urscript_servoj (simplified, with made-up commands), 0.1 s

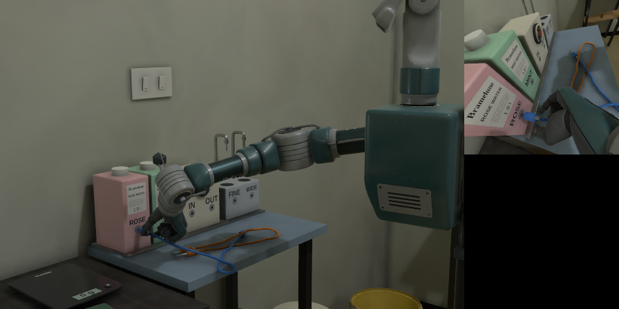R joints 80 -12 -97 57 -137 94 9, 663 146 63, 73 19 -65, -7 -93 -35, 13, tips 15 27 124, 15 67 125, 7 43 72, -10 40 66, -21 39 61. Torso joints 607. Base. Camera -349 1140 511, 59 -78 -18, -80 -60 -1
servoj([1.4003, -0.2030, -1.6856, 0.9901, -2.3879, 1.6475, 0.1513])
rq_move(221)
set_thumb([0.015, 0.027, 0.124])
set_index([0.015, 0.067, 0.125])
set_middle([0.007, 0.043, 0.072])
set_ring([-0.010, 0.040, 0.066])
set_little([-0.021, 0.039, 0.061])
set_torso([0.607])
set_base([0.000, 0.000, 0.0000])

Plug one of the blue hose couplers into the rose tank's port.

servoj([1.4018, -0.1984, -1.6859, 0.9991, -2.3875, 1.6451, 0.1473])
rq_move(239)
set_thumb([0.015, 0.032, 0.124])
set_index([0.015, 0.062, 0.125])
set_middle([0.007, 0.043, 0.075])
set_ring([-0.010, 0.041, 0.065])
set_little([-0.021, 0.039, 0.060])
set_base([0.000, 0.000, -0.0004])
